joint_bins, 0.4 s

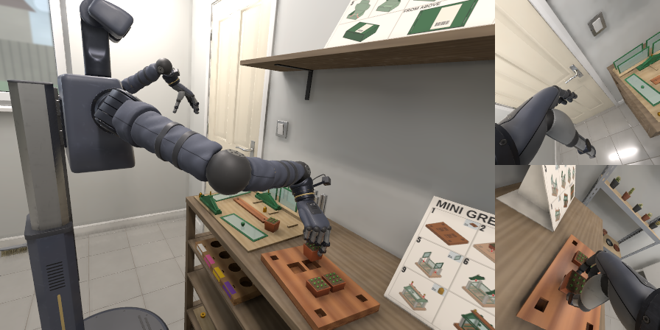R joints 55 64 -66 82 45 -98 119, 495 -558 77, 0 0 -100, -23 -97 0, 24, tips 15 20 124, 15 72 125, 6 45 62, -10 43 55, -22 42 51. L joints 103 67 -69 125 82 -94 56, 455 259 389, 0 0 -100, -100 0 0, 96, tips 15 12 123, 21 -106 124, 4 -106 125, -13 -107 122, -28 -104 102. Torso joints 773. Base. Camera -79 -930 484, 60 75 -26, 79 -61 8

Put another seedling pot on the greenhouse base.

125 131 128 128 129 132 128 24 128 128 128 128 128 128 128 128 128 128 128 128 128 128 128 128 128 128 129 128 127 129 255 128 128 128 128 128 128 128 128 128 128 128 128 128 128 128 128 128 128 128
